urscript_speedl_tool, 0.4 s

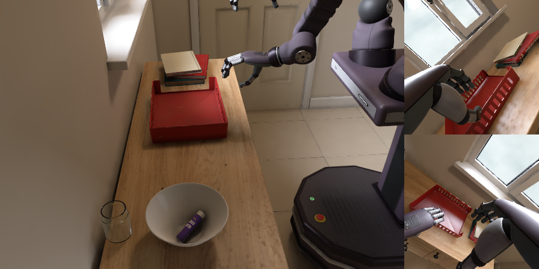R 168 337 1232, 0 100 0, -100 0 -4, 114, tips 15 -24 137, 21 109 141, 4 109 141, -13 110 136, -28 111 118. L 109 564 1130, -48 87 10, 79 48 -38, 47, tips 15 -29 140, 22 -91 141, 4 -92 141, -13 -92 136, -27 -95 121. Camera 694, -2 57 82, 100 3 0

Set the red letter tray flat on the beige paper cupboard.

speedl(in_tool([0.000, 0.000, 0.000, 0.00, 0.00, 0.00]), a=5) # right
rq_move(0) # right
set_thumb([0.000, 0.000, 0.000]) # right
set_index([0.000, 0.000, 0.000]) # right
set_middle([0.000, 0.000, 0.000]) # right
set_ring([0.000, 0.000, 0.000]) # right
set_little([0.000, 0.000, 0.000]) # right
speedl(in_tool([0.001, 0.003, -0.014, 0.00, 0.00, 0.00]), a=5) # left
rq_move(150) # left
set_thumb([0.000, 0.000, 0.000]) # left
set_index([0.000, 0.000, 0.000]) # left
set_middle([0.000, 0.000, 0.000]) # left
set_ring([0.000, 0.000, 0.000]) # left
set_little([0.000, 0.000, 0.000]) # left
